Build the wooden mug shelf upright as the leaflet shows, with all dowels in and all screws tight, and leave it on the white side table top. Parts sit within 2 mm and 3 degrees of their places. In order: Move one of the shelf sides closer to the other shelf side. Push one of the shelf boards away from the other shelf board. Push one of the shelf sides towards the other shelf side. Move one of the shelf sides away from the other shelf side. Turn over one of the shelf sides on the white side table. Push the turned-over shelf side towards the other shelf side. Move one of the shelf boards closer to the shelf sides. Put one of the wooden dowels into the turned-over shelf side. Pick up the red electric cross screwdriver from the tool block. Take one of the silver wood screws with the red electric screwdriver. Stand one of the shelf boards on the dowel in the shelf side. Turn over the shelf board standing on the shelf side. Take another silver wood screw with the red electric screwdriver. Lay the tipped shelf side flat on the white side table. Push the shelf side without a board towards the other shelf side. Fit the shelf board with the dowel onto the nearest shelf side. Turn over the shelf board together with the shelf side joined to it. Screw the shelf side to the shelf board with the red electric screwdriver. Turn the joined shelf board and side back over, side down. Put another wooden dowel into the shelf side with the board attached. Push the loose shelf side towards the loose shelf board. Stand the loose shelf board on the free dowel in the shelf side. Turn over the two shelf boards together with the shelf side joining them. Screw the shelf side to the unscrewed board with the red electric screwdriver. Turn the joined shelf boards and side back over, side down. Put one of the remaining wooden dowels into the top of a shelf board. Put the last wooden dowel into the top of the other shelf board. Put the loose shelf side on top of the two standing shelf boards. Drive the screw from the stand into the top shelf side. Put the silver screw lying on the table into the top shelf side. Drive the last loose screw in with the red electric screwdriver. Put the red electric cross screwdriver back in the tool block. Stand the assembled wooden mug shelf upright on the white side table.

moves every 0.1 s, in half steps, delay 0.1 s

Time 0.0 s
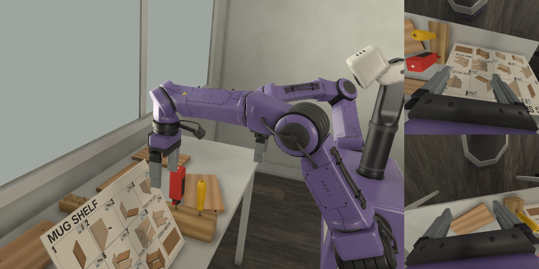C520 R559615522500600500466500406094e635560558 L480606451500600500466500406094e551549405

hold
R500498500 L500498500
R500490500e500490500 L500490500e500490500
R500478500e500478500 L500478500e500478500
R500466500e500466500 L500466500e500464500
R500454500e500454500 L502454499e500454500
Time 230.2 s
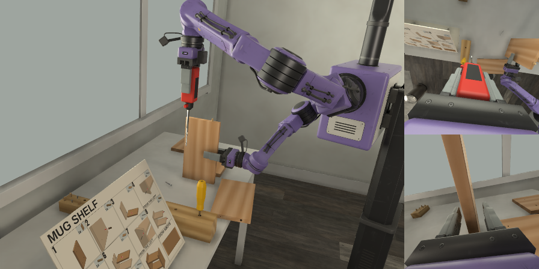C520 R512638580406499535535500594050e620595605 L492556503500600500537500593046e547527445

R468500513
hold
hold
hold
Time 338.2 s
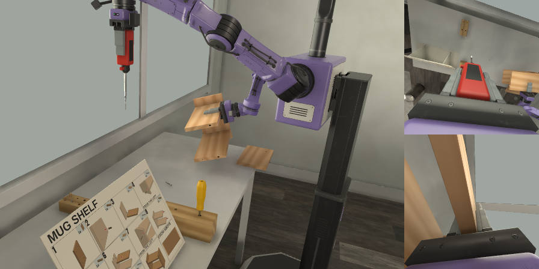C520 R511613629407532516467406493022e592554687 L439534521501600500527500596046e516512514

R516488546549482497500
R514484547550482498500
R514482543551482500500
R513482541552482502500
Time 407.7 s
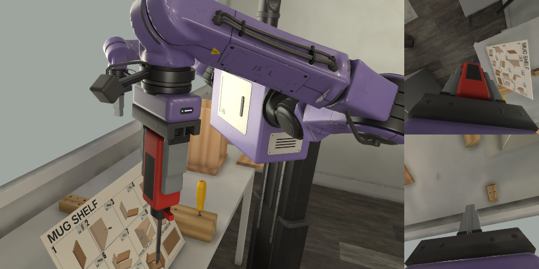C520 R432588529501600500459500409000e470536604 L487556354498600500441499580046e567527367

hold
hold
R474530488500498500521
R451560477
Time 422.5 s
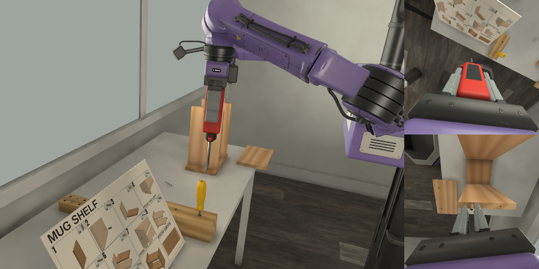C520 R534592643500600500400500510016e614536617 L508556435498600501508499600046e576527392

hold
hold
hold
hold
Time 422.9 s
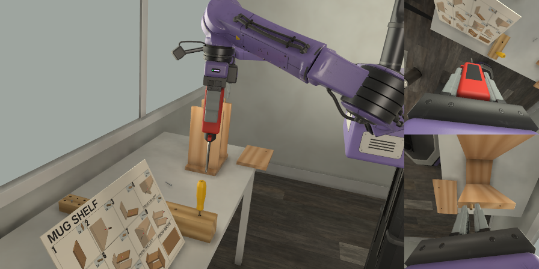C520 R534592643500600500400500510016e614536617 L507556436498600501508499600046e576527392

R502500499498500501484
hold
R501500502
R501500502500500500500
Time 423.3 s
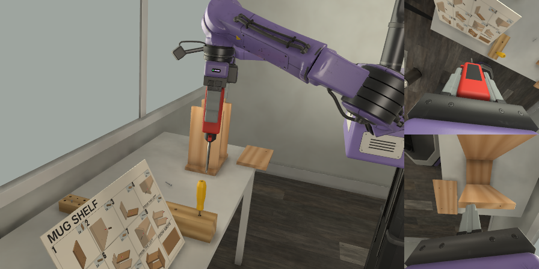C520 R534592643500600500400500510000e614536617 L507556435498600501508499600046e576527392

hold
hold
R502508499
R500514500
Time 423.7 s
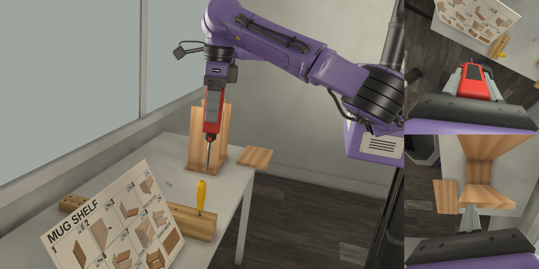C520 R534592643500600500400500510000e614536617 L508556435498600501508499600046e576527392

R501520502
R501522502
R501530502502500499500
R501538502
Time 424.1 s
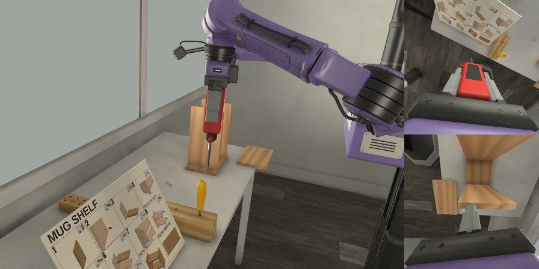C520 R534593643499600500400499510000e614537617 L508556435498600501508499600046e576527392

R501542502
R500542500
R500544500
hold
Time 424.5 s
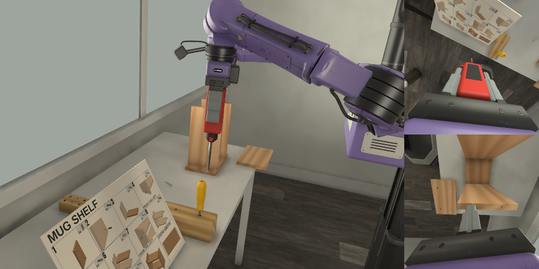C520 R534595643499600502400499510000e614537618 L508556435498600501508499600046e576527392

R501540502
hold
hold
hold
hold
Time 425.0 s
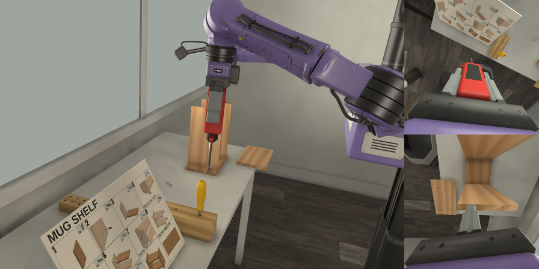C520 R534595643499600502400498510000e614538618 L508556434498600501508499600046e576527392

hold
R499540503
R499542503
R499544503
hold
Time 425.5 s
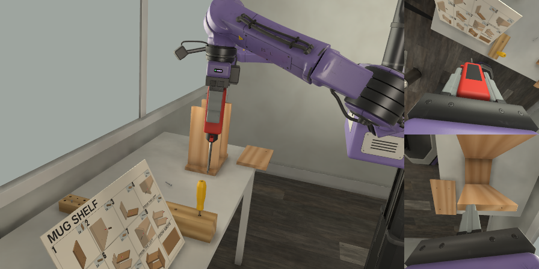C520 R534595643498600502400498510000e614538618 L508556434498600501508499600046e576527392

R499544503
hold
hold
hold
R500498504497500497540
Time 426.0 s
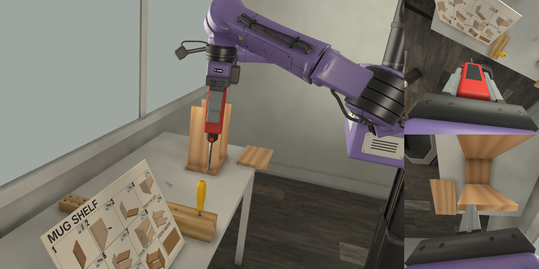C520 R534596643498600502400498510000e614538618 L509556434498600501508499600046e576527392

R505460509497500497540
R534444532497500497537
R568440551498502501500
R600480554504508505500
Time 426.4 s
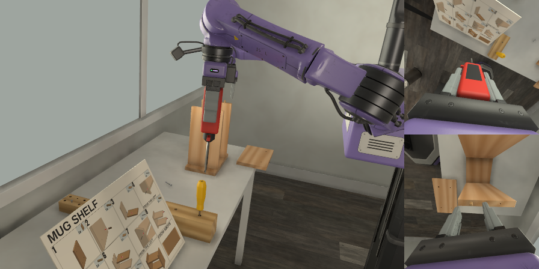C520 R536591646500600501400500510050e615535618 L507556436499600501508499600046e576527392

R606518548509518512500
R588550529513528518500
R564566510515534522500
R544570492516536524500
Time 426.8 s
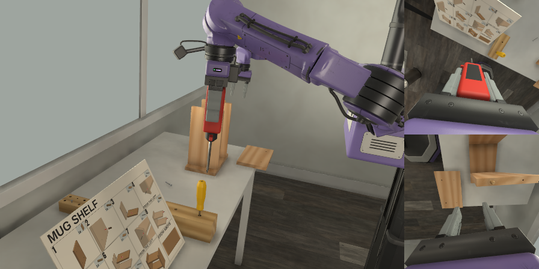C520 R551593653494600506402493520050e634534629 L508556435498600501508499600046e576527392

R537570480516538526500
R536570476517538528500
R538572477518538530500
R542578480518534532500
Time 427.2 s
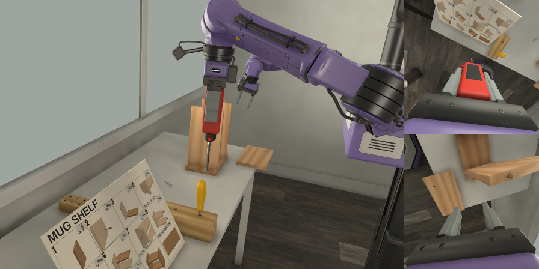C520 R557605650482597519410476538050e649539634 L507556435498600501508499600046e576527392

R549582482520530535500
R555586481519524540500
R561588481520518542500
R566590483519512544500
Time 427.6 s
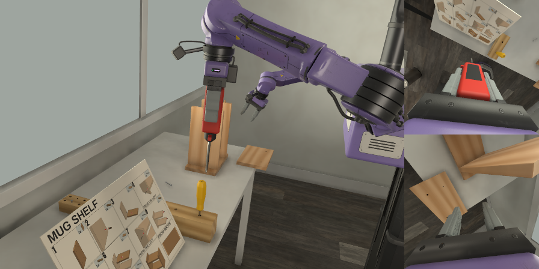C520 R565618648468589533424455548050e661546636 L507556436498600501508499600046e576527392

R570590486520506546500
R572588488520500546500
R573586489521494545500
R575584489521490545500
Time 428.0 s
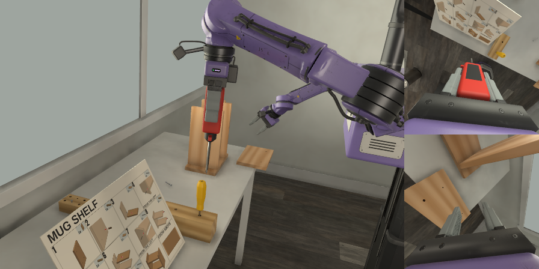C520 R576632646450574544440433544050e676552635 L508556435498600501508499600046e576527392

R577582490521486543500
R577580490521482543500
R577578490521480543500
R576576491521478543500
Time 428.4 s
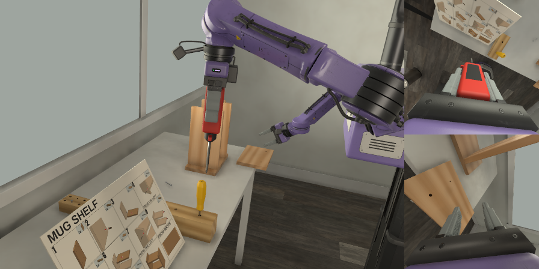C520 R588646645431554549455416531050e683555633 L508556435498600501508499600046e576527392

R574572487521478543500e427544510
R574570487521476543500
R573572485520476542500
R570572486520476542500
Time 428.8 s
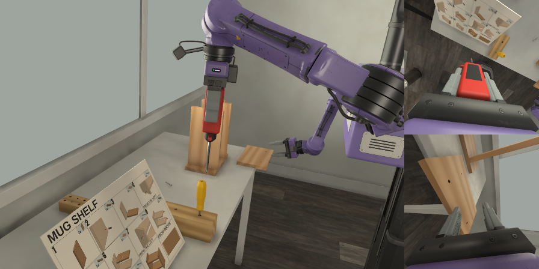C520 R601658644416530545474405515050e673560634 L508556435498600501508499600046e576527392

R562570489520478542500
R528560500516482537500
R493548511513488529500
R477530513510494520500
